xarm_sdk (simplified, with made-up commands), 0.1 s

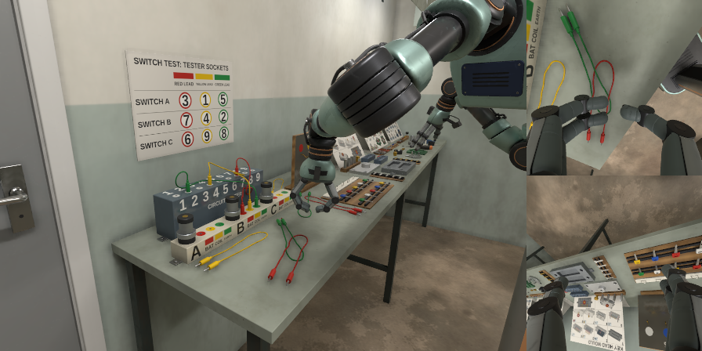R 428 -293 223, 42 -15 -89, -6 98 -19, 126, tips 0 -75 146, 12 74 147, -12 74 147. L 302 385 104, 5 5 -100, -68 -73 -7, 14, tips 0 16 130, 12 -15 130, -12 -15 131. Base. Camera -282 882 420, 83 -49 -28, -51 -86 1
right.set_servo_cartesian([427.5, -293.4, 223.0, -167.8, 23.8, -171.8])
right.set_gripper_position(850)
right.move_thumb(0.0, -74.9, 145.6)
right.move_index(11.5, 73.6, 146.7)
right.move_middle(-11.5, 73.6, 146.7)
left.set_servo_cartesian([301.7, 384.6, 104.2, -175.7, 0.1, -43.0])
left.set_gripper_position(96)
left.move_thumb(0.0, 16.2, 129.7)
left.move_index(11.5, -15.3, 130.5)
left.move_middle(-11.5, -15.0, 130.6)
base.move(0.0, 0.0, 0.0)

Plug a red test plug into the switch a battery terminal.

right.set_servo_cartesian([427.7, -292.6, 223.3, -167.8, 23.8, -171.8])
left.set_servo_cartesian([301.7, 385.4, 103.9, -175.8, 0.0, -43.0])
left.set_gripper_position(94)
left.move_thumb(0.0, 16.7, 129.7)
left.move_index(11.5, -15.1, 130.5)
left.move_middle(-11.5, -14.8, 130.5)
base.move(-38.4, 42.9, -1.7)
